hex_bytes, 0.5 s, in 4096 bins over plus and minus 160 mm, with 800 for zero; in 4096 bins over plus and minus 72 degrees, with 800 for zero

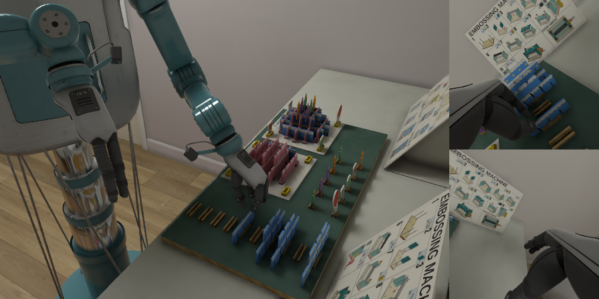R -194 381 504, 0 100 0, 48 0 -88, 96, tips 15 -12 123, 21 106 124, 4 106 125. L 38 627 687, -2 100 -4, -86 0 51, 1, tips 15 -35 124, 16 -59 125, 6 -44 75. Base. Camera 710, -1 56 83, 100 3 0

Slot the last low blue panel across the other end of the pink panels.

800800800800800800000800800800800800800800800800846802845800800800FCB800800800800800800800800800800800800
